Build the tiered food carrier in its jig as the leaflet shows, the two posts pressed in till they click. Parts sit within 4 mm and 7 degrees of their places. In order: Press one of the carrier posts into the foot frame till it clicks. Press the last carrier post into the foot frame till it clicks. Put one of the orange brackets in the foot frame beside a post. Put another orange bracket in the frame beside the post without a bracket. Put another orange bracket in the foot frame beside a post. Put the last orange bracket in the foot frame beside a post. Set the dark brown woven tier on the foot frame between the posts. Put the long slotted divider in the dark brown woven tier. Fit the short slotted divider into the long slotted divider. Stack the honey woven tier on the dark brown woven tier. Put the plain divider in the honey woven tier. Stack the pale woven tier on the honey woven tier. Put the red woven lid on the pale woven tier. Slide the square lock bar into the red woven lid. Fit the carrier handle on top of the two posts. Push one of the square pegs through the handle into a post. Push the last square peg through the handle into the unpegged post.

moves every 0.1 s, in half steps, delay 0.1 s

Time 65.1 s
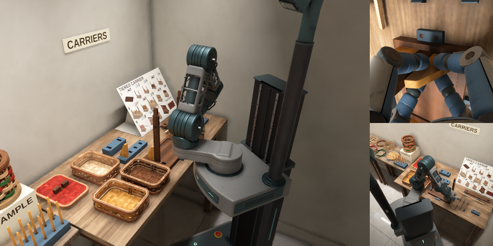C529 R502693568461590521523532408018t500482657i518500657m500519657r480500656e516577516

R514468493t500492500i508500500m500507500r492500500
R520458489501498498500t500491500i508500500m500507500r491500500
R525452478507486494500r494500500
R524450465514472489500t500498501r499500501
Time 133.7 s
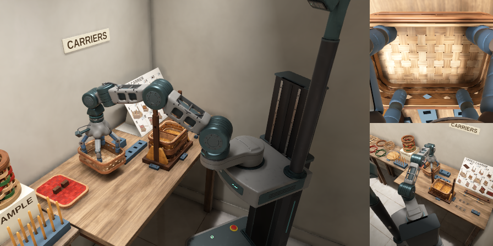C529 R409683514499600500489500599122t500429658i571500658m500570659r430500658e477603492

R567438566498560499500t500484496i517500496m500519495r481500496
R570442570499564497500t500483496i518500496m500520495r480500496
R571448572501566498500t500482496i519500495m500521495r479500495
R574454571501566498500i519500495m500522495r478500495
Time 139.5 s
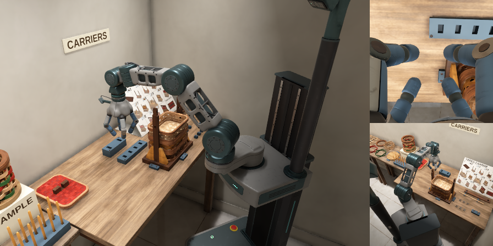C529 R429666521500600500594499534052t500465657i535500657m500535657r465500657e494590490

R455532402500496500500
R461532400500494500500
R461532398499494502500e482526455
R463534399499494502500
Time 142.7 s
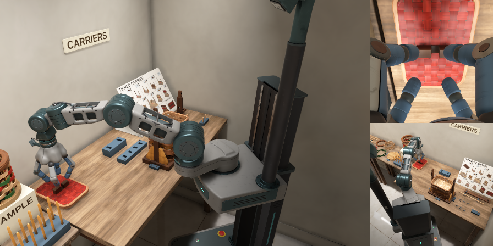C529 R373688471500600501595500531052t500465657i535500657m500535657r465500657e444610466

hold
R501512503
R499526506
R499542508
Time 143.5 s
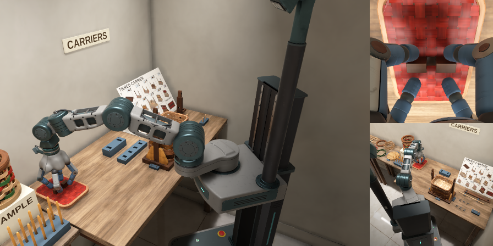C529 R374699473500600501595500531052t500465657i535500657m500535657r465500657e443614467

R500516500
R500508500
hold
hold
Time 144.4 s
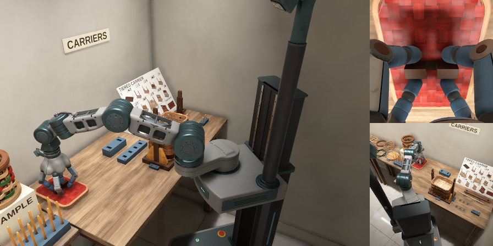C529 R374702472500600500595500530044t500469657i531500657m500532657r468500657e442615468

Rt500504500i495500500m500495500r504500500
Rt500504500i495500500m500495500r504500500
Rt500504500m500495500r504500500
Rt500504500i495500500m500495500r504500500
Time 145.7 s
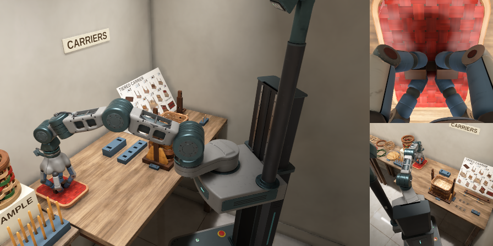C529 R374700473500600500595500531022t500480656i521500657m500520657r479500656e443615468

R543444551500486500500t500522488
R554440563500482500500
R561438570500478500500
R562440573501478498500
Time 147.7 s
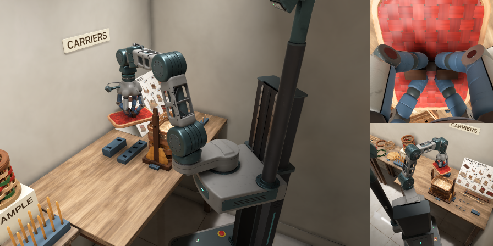C529 R441649544500600500516500599021t500480656i520500656m500520656r480500656e486577488

R570496559500450500500
R560498548500456500500
R542500534501468498500
R525502522501480498500
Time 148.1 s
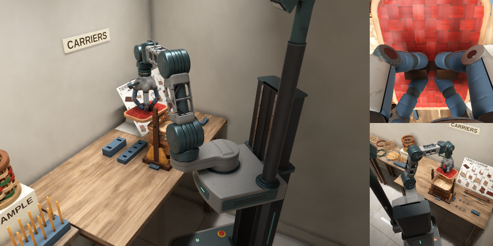C529 R456649556499600500479500598021t500480656i520500656m500520656r480500656e490576493

R511500509501488498500
hold
hold
R498500499500502500500
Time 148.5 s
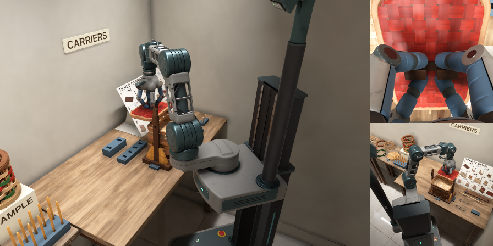C529 R460649559500600500469500595021t500480656i520500656m500520656r480500656e490576494

hold
hold
R514506493t500521489m501467478
R528512486500502500500
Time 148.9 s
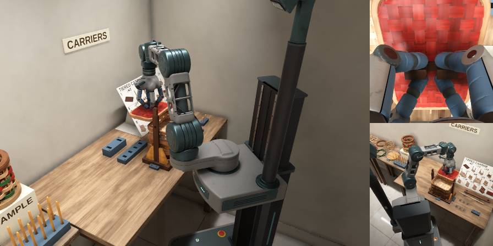C529 R460649559500600500470500595021t500480656i520500656m500520656r480500656e490576494

R545508476
R557504470m501467478r532499479
R564504469m501467478
R562506468m501467478
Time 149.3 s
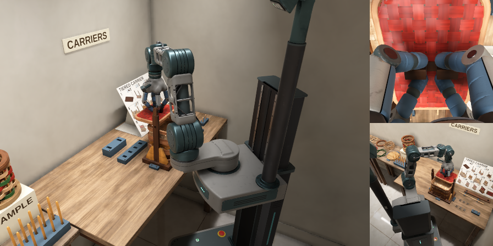C529 R468651554500600500470500596021t500480656i520500656m500520656r480500656e494574488

R553506473m501467478
R543506477m501467478
R530508487i466499478m501467478
R517510492i466499478m501467478
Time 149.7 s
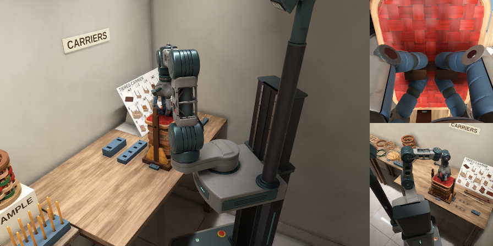C529 R480652548500600500470500596021t500480656i520500656m500520656r480500656e498572480

R508512497m502467478
R503512499m502467478
R500512500m502467478
R500510500m502467478
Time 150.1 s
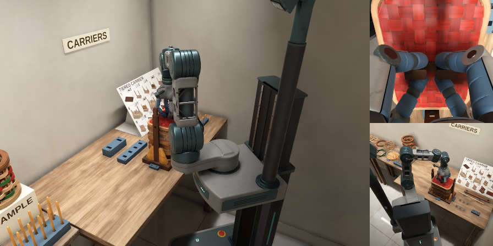C529 R482655547500600500470500596021t500480656i520500657m500520656r480500656e499572479

R500506500i466499477m502467478r532499478
Rm502467478r532499478
Rm502467478r532499478
Rm502467478r532499478
R500504500t500516492i474499485m501474485r525499485
Rt500505498i491500496m501491496r509500496
R500502500t500499500i501500500m500501500r499500500
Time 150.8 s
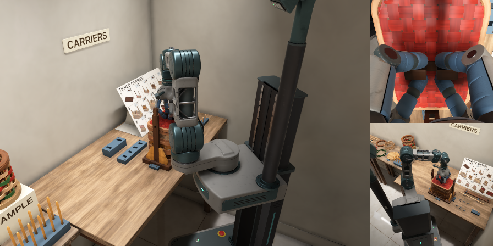C529 R482656547500600500470500596022t500479656i521500657m500521657r479500656e499572480

Rt500497500i503500500m500503500r497500500
R500500500t500495500i505500500m500505500r495500500
R500490500t500487500i513500500m500513500r487500500
R498474499t500486500i515500500m500515500r486500500
R500450500t500492501i510500501m500510501r491500501
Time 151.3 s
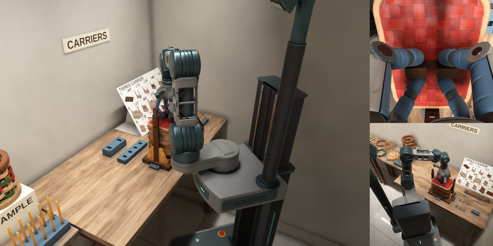C529 R482654547500600500470500596040t500470657i529500657m500529657r471500657e499572479

R500432500i503500501m500503501r497500501
R500438500
R500458500t500501500r501500500
R500478500
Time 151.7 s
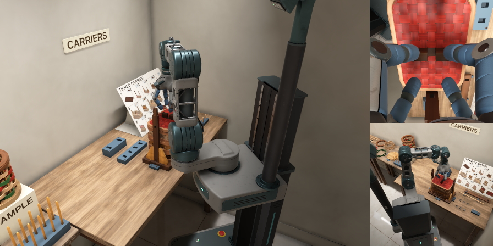C529 R482642547500600500470500596051t500465658i535500658m500535658r465500658e499572477

hold
hold
hold
B497500504
B488500516
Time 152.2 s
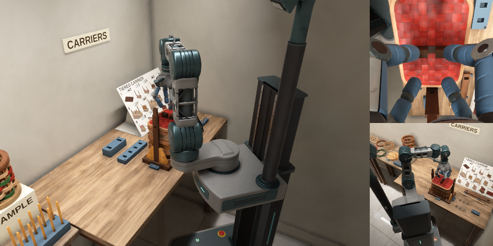C529 R482640547500600500470500596050t500465657i535500658m500535658r465500657e499572477

B475499534
B463498552
R503498499 B455497563
B450497567
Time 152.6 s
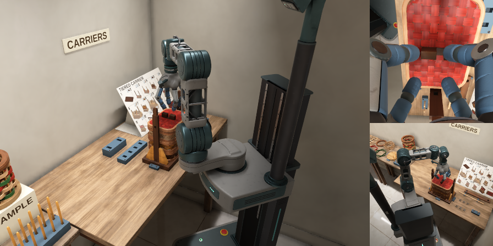C529 R486640544501600500462500593050t500465657i535500658m500535658r465500657e510572476

B449497567
B452497563
B459497555
B469498541
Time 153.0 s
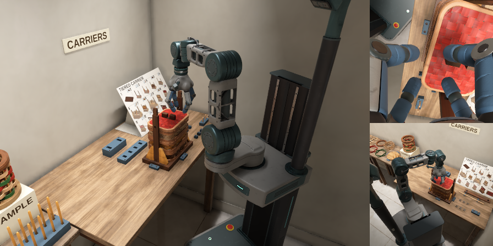C529 R497640538500600500445500583050t500465657i535500658m500535658r465500657e534572475

B481499523
R497502501 B491499504
B488499486
B474500467
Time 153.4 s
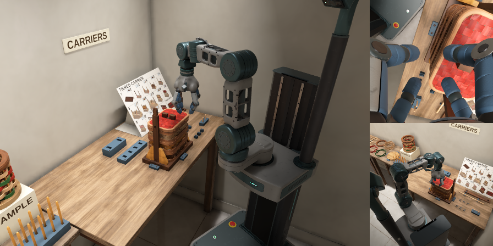C529 R502640536500600500438500578050t500465657i535500658m500535658r465500657e544572477

R506498507 B460501450
B454502442
B457502446
B467501458
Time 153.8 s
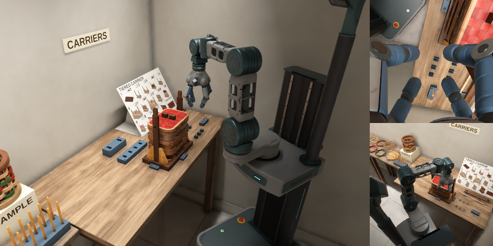C529 R519640556500600500448500585050t500465657i535500658m500535658r465500657e552572492

B481500477
hold
R495500496
R497500497
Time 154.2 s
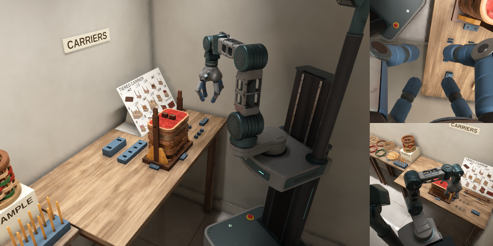C529 R531640568500600500455500589050t500465657i535500658m500535658r465500657e559572501

hold
hold
hold
hold
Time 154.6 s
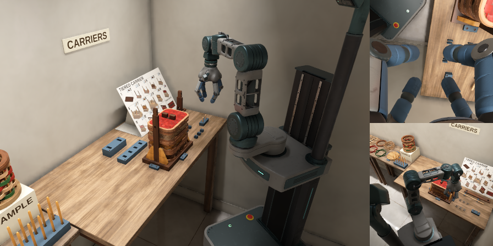C529 R530640567500600500455500589050t500465657i535500658m500535658r465500657e559572501

hold
R496508514500506500500t500507500i494500500m500494500r507500500
R492520529500512500500t500510500r510500500
R484536552500524500500t500505500i494500500m500494500r505500500
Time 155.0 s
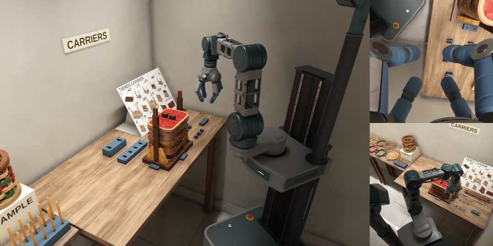C529 R530641568500600500458500591045t500469657i532500658m500532658r468500657e558572502

R478548571500534500500t500505500i494500500m500494500r505500500
R474558585499544502500t500503499i494500498m500494498r505500498
R472562590499552502500t500513495i481500492m500482492r519500492
R472564590499558502500t500504498i493500497m500493497r507500497
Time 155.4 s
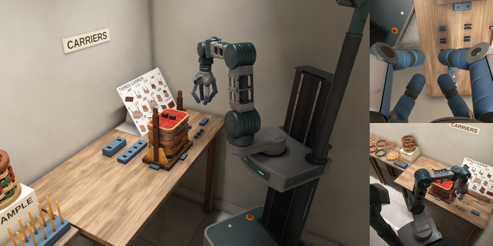C529 R525652584500600499483501599031t500476657i525500657m500525657r475500657e552574516

R474564591499562502500t500509496i485500493m500485493r514500494
R474564591497566503500t500494503i508500504m500508504r491500504
R474564591497568503500t500494503
R474564591497570501500r489500505
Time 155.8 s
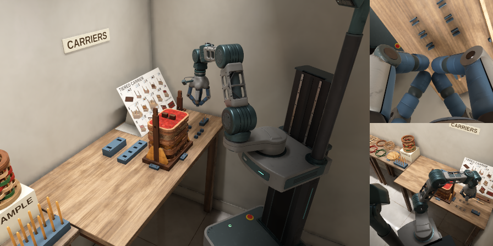C529 R519666603499600496529504596017t500481655i516500654m500516654r484500654e545580537

R472564590496570500500
R472564590496568500500
R474566591496566500500
R474566589496562500500
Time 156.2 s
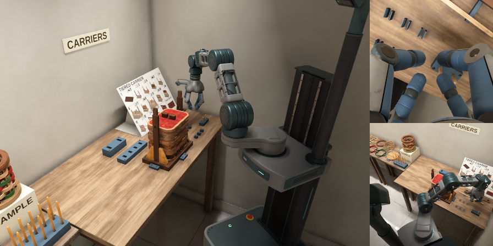C529 R514679622498600493571507570029t500476657i524500657m500524657r476500657e540591559

R474564589496556500500
R475562587496548500500
R476558579496540500500
R483544560497530501500
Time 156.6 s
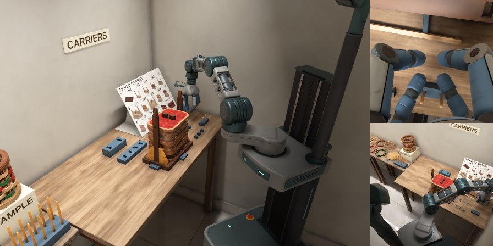C529 R509693640496599490592508537030t500476657i524500657m500524657r476500657e538605580

R488528538499518502500
R495512517501508503500
R498504506
R499498502
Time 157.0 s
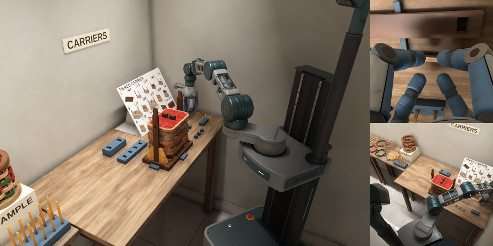C529 R507698647494599489596509526030t500476657i524500657m500524657r476500657e538614591

hold
hold
hold
R500504500
R498508499
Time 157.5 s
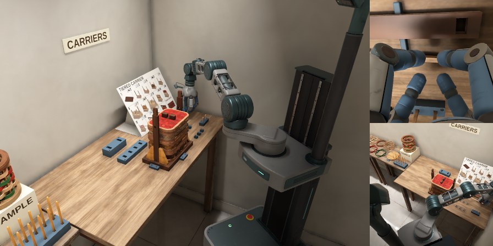C529 R506698647494599490596509526030t500476657i524500657m500524657r476500657e539614591

R497516501
R497522501
R500526500
R500526500501500498500
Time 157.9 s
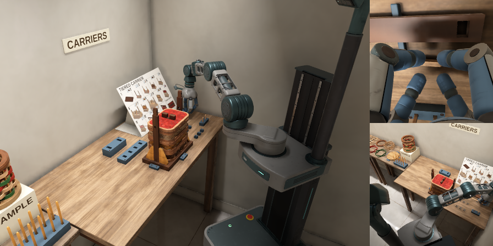C529 R506701647494599489596509526030t500476657i524500657m500524657r476500657e538615592

R500522500
R500516500
hold
hold
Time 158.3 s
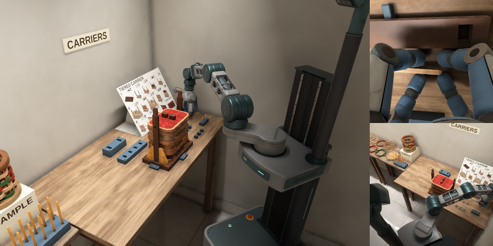C529 R506706647495599490596508526030t500476657i524500657m500524657r476500657e537618592

hold
Rt500504500i496500500m500496500r504500500
R501500498499498502500
Rt500505500i496500500m500496500r505500500
Rt500505500i496500500m500496500r505500500
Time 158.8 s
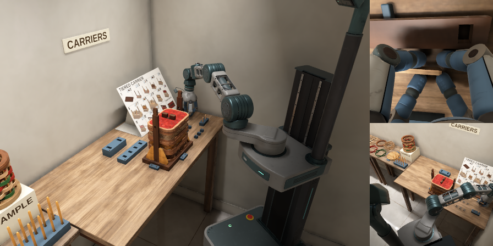C529 R506706647494599489596508527025t500479657i522500657m500522657r478500657e537618592

Rt500505500i496500500m500496500r505500500
Rt500505500i496500500m500496500r505500500
Rt500499500i496500500m500496500r499500500
Rt500501500i499500500m500499500r501500500
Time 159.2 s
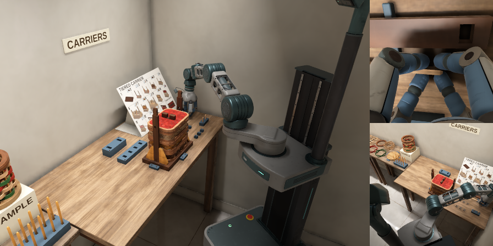C529 R506706647494599489596509527016t500483658i517500658m500518658r482500658e538618592

Rt500508496i490500495m500490495r511500494
Rt500515492i481500489m500481489r522500488
Rt500518489i475500484m500474484r528500483
R500498500t500517490r526500484
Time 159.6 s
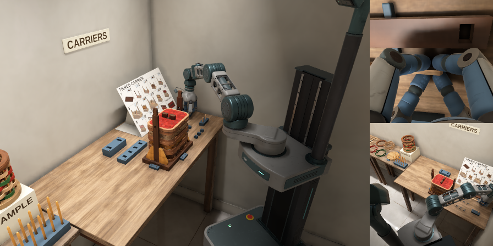C529 R506706647494599489596509527011t500485656i515500656m500516656r484500657e538618592

R500492500t500516491
R500482500r525500485
R511464496501500498500i478500486e503486484
R521448492e509470480
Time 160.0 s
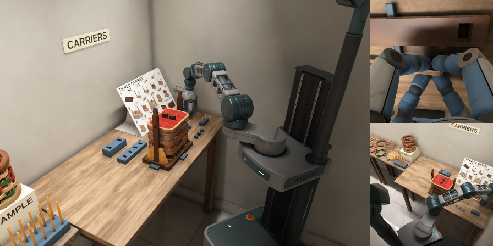C529 R506703647494599489596509527010t500486656i514500656m500515656r485500657e538617592

R527432488501500498500e514454473
R535422485501500498500e516452468
R540416483501498498500e520448463
R544412480501498498500
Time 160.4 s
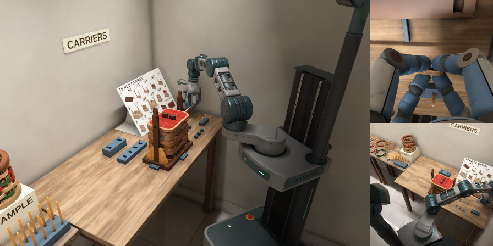C529 R513689644495599491596507527010t500486656i514500656m500515656r485500657e540608586

R546408481499498497500
R544410480
R538416477498498499500
R536424477
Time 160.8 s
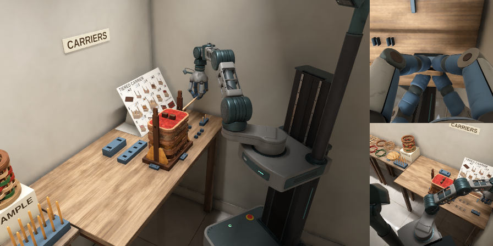C529 R522669640496600491596506529010t500486656i514500656m500515656r485500657e545597579

R528436480497498503500
R521450481494500504500
R510474482495500502500
R499492482
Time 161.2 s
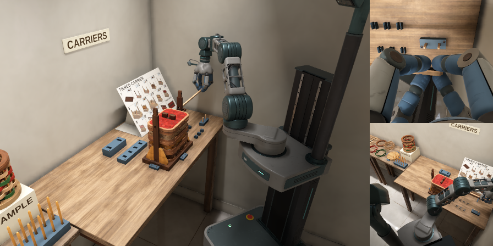C529 R527657636495599490595508529010t500486656i514500656m500515656r485500657e552588576

R493500486
hold
hold
hold
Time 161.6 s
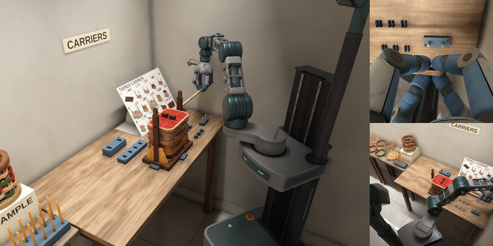C529 R527656634494599489595509529010t500486656i514500656m500515656r485500657e552586575

hold
hold
R498500495
R494500489t500515492m499476485r525500484
R493498486
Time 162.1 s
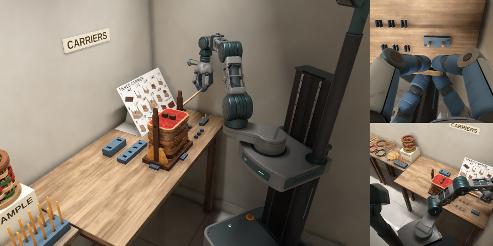C529 R527656633494599489595509529010t500486656i514500656m500515656r485500657e552586575

R494498489m499476485
R496500489m499476485
R494500489m499476485
R494500489m499476485
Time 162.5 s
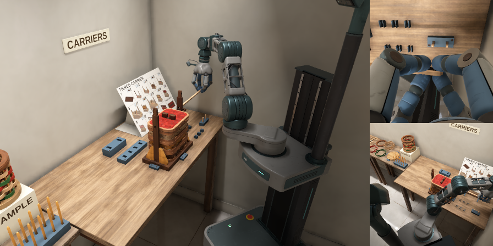C529 R525656631494599489595509529010t500486656i514500656m500515656r485500657e551585572

R495500491m499476485
Rm499476485
Rm498476485r525499484
Rm498476485r525499484
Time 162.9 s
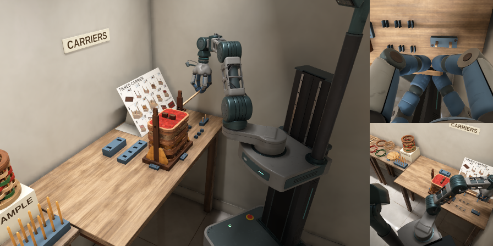C529 R524656629494599489595509529010t500486656i514500656m500515656r485500657e551585570

Ri478499487m498476485r525499484
R499500497i478499487m498476485r525499484
R496500489i478499487m498476485r525499484
R491500481i478499487m498476485r525499484
R484500467i478499486m498476485r525499484
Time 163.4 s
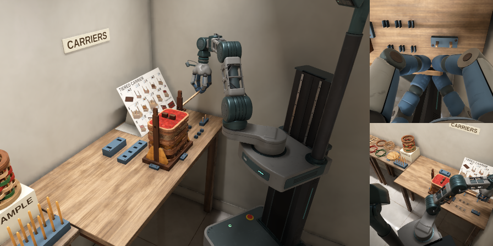C529 R524656628494599489595509529010t500486656i514500656m500515656r485500657e550585569

R478500456i478499486m498476485r525499484
R471500442i478499486m498476485r525499484
R465500430i478499487m498476485r525499484
R461498424i478499487m498476485r525499484
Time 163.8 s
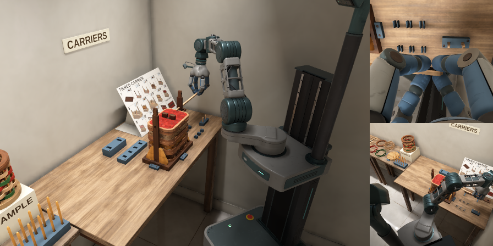C529 R519657619494599489595509529010t500486656i514500656m500515656r485500657e548582561

R462498422i478499487m498476485r525499484
R463500425i478499487m498476485r525499484
R466500428i478499487m498476485r525499484
R466500433i478499487m498476485r525499484
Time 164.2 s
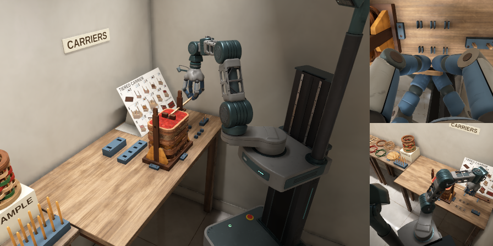C529 R511657603494599489595509529010t500486656i514500656m500515656r485500656e545579547

R468500438i478499487m498476485r525499484
R471500446i478499487m498476485r525499484
R477500453i478499487m498476485r525499484
R480498461i478499487m498476485r525499484
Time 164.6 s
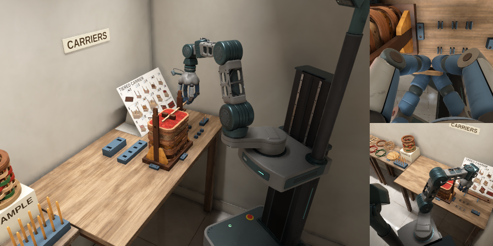C529 R504657590495599489595508529010t500486656i514500656m500515656r485500656e544577538

R484500467i478499487m498476485r526499484
R488500477i478499487m498476485r526499484
R493500486t499515492i478499487m498476485r526499484
R496500494499500502500t499515492i478499487m498476485r525499484
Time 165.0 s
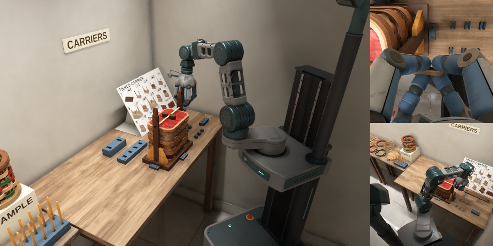C529 R500657583495599489595508529010t500486656i514500656m500515656r485500657e544576533

R499500497t499515492i478499487m498476485r525499484
Rt499515492i478499487m498476485r525499484
Rt499515492i478499487m498476485r525499484
Rt499515492i478499487m498476485r525499484
